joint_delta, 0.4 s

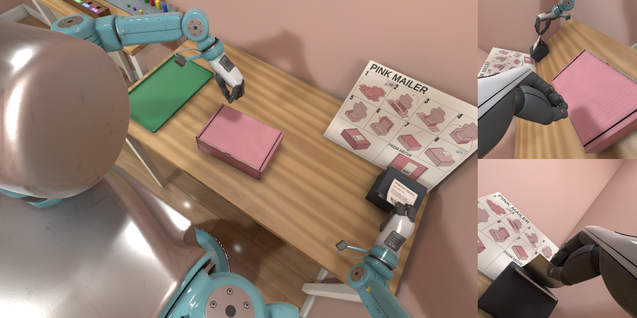R joints 71 77 -121 92 -73 -69 163, 514 -496 913, 88 -7 -47, 47 -4 88, 0, tips 15 42 124, 20 53 125, 5 52 125. L joints 85 32 -79 83 102 -64 -40, 527 74 966, 1 0 -100, -8 100 0, 0, tips 15 -42 124, 21 -52 126, 4 -50 125. Torso joints 303. Base. Camera 112 -226 1553, 39 24 -89, 56 -83 2

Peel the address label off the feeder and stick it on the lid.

R533614560624485589448500t501509497i500493497m500495498 L500499500499500500500500t500496499i500503499m500501500 B500500500
